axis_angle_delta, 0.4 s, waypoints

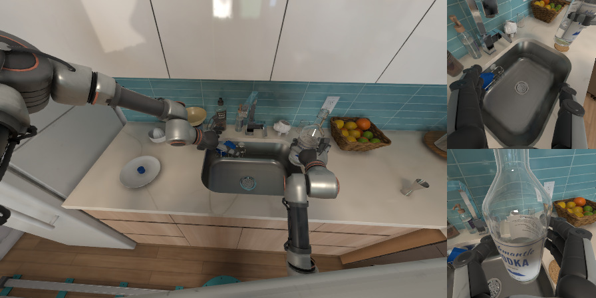R 549 -395 229, 92 -34 -20, -35 -94 0, 73, tips 0 -46 144, 23 42 146, 0 44 146, -23 43 146. L 603 -68 213, 35 -74 -57, -91 -42 0, 126, tips 0 76 145, 23 -74 147, 0 -74 147, -23 -74 147. Base. Camera 131 -7 675, 68 -6 -73, -9 -100 0

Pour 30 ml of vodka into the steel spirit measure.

right position: -0.1 0.0 0.2; rotation: 0.56 -0.78 0.29 0.1; gripper: 5.8; thumb: 0.0 3.5 -0.7; index: 0.0 -1.9 -0.3; middle: 0.0 -2.1 -0.3; ring: 0.0 -2.1 -0.3
left position: -0.1 -0.1 0.1; thumb: 0.0 0.0 0.0; index: 0.0 0.0 0.0; middle: 0.0 0.0 0.0; ring: 0.0 0.0 0.0
base: 0.0 0.0 0.0
